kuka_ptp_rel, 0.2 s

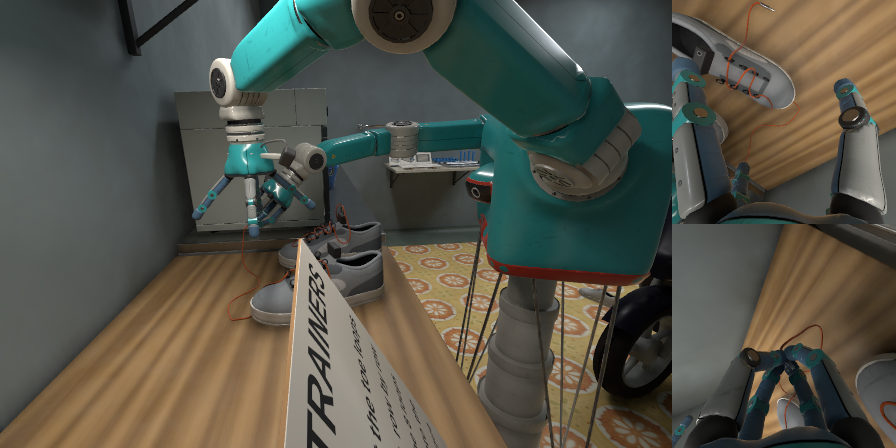R joints 94 4 -83 38 -91 36 46, 656 142 129, 53 51 -67, -79 0 -62, 0, tips 0 -5 120, 9 0 124, 0 6 122, -4 0 122. L joints 122 63 -126 82 -50 73 143, 517 334 207, -1 -2 -100, -48 88 -1, 126, tips 0 73 123, 96 0 109, 0 -73 123, -96 0 108. Torso joints 457. Base. Camera 207 803 364, 31 -90 -30, -95 -32 -3

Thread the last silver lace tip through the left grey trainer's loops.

R: PTP_REL {A1 0.40, A2 -0.87, A3 -4.54, A4 3.52, A5 -5.68, A6 -1.36, A7 11.32}
L: PTP_REL {A1 0.40, A2 -0.34, A3 -0.36, A4 0.35, A5 -0.98, A6 -0.04, A7 0.46}
